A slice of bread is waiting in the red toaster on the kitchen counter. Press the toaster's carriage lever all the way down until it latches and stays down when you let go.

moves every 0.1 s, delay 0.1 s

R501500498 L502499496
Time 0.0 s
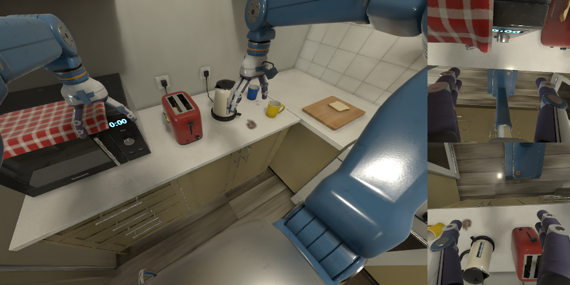C549 R532571360503600496413500451126t500425646i512574647m488574647e571502285 L415579336500600500587500549126t500575645i512426647m488426647e446516256

R494498498500498500500
R482499498500494500500 L503499498
R468501499501490501500
R455503500501486501500
R447505500501483501500
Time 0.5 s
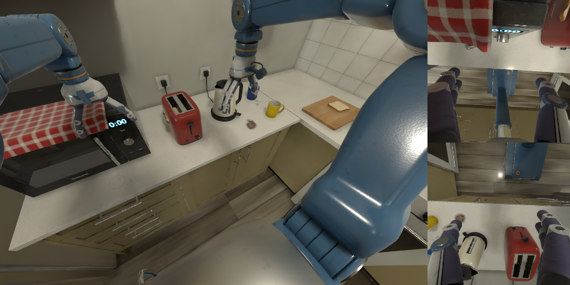C549 R521571360503600497419500442126t500425646i512574647m488574647e562501285 L415578337500600500587500549126t500575645i512426647m488426647e445516256

R447507500501483502500
R448510500501483502500
R449514500500483502500
R451518500500483502500
R452522500501483502500
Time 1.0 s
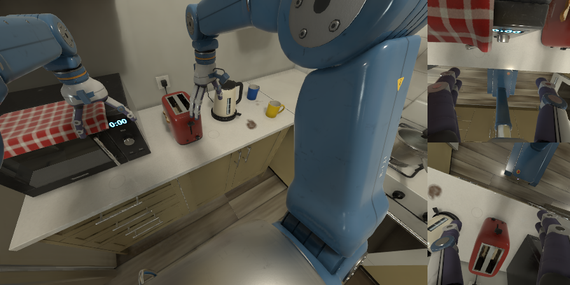C549 R494577361503600498441500419126t500425646i512574647m488574647e535502287 L415578337500600500587500549126t500575645i512426647m488426647e446516256

R454528499501482502500
R459534499501482502500
R469536499501485502500
R479536499500488502500
R488532498500492502500
